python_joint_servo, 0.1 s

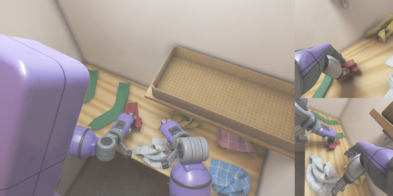R joints 23 20 -6 128 44 -97 -21, 380 -131 963, 0 0 -100, 65 76 0, 96, tips 15 -12 123, 21 106 124, 4 107 125, -13 107 122. L joints 43 31 -80 109 -25 -80 91, 422 59 836, 36 4 -93, -93 -10 -36, 3, tips 20 -42 123, 22 -62 127, 4 -58 125, -13 -52 121. Torso joints 505. Base. Camera 132 -212 1748, 42 26 -87, 44 -90 -5
right.servo_j([0.402, 0.349, -0.102, 2.232, 0.767, -1.686, -0.362])
right.gripper.move(0.096)
right.move_thumb(0.015, -0.012, 0.123)
right.move_index(0.021, 0.106, 0.124)
right.move_middle(0.004, 0.107, 0.125)
right.move_ring(-0.013, 0.107, 0.122)
left.servo_j([0.758, 0.542, -1.394, 1.908, -0.441, -1.403, 1.581])
left.gripper.move(0.003)
left.move_thumb(0.020, -0.042, 0.123)
left.move_index(0.022, -0.062, 0.127)
left.move_middle(0.004, -0.058, 0.125)
left.move_ring(-0.013, -0.052, 0.121)
torso.move(0.505)
base.move(0.000, 0.000, 0.000)

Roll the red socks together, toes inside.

right.servo_j([0.400, 0.349, -0.102, 2.232, 0.767, -1.685, -0.362])
right.move_middle(0.004, 0.106, 0.125)
left.servo_j([0.785, 0.532, -1.354, 1.954, -0.288, -1.469, 1.517])
left.gripper.move(0.000)
left.move_thumb(0.021, -0.079, 0.100)
left.move_index(0.019, -0.030, 0.112)
left.move_middle(0.005, -0.044, 0.118)
